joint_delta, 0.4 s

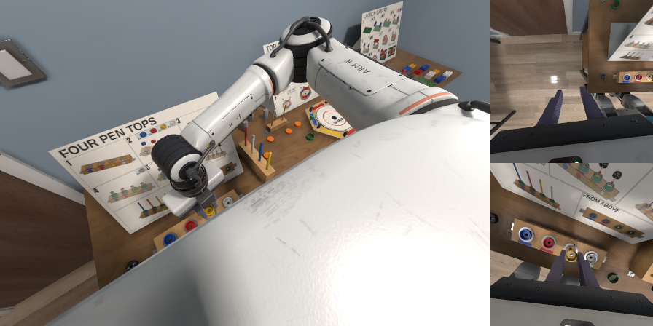R joints 89 19 -106 118 -99 76 -92, 316 -38 81, 0 0 -100, 21 -98 0, 29. L joints 122 83 -96 114 -76 112 -140, 340 411 309, 0 0 -100, 11 -99 0, 44. Torso joints 381. Base. Head -34 57. Camera 128 -39 557, 45 -31 -83, -57 -82 0

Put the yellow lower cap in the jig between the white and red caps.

R489494478490479477501471 L500501500500500499499500 B500500500 E501500
